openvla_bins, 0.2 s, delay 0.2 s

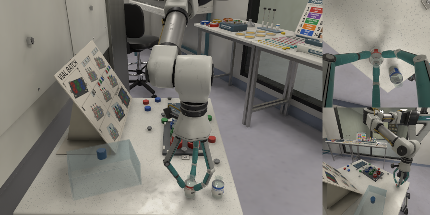R 74 190 727, 1 90 44, 97 -11 20, 25, tips 0 -19 199, 16 10 199, -16 9 199. Base. Camera 536, -1 -89 -45

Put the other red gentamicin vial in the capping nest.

130 99 135 128 128 128 14 128 128 128 128 128 128 128 128 128 128 128 128
